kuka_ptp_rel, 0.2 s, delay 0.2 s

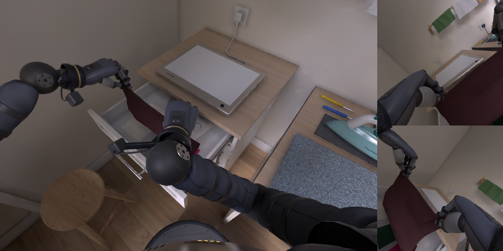R joints 23 -2 -61 130 -43 -112 45, 423 0 965, 43 -8 -90, 88 -16 44, 0, tips 16 45 124, 22 52 126, 3 48 124, -13 47 122, -27 49 109. L joints 46 53 -45 104 85 -41 -20, 582 158 964, 28 -35 -90, -56 70 -44, 0, tips 11 -45 124, 21 -50 126, 1 -53 127, -13 -47 121, -27 -49 109. Torso joints 670. Base. Head -5 55. Camera 122 -6 1371, 57 -5 -82, -9 -100 0

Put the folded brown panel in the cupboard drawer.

R: PTP_REL {A1 -0.54, A2 -0.25, A3 0.26, A4 -0.79, A5 0.06, A6 -0.03, A7 0.48}
L: PTP_REL {A1 -0.14, A2 -0.30, A3 -0.35, A4 -0.44, A5 -0.36, A6 -0.17, A7 -0.09}
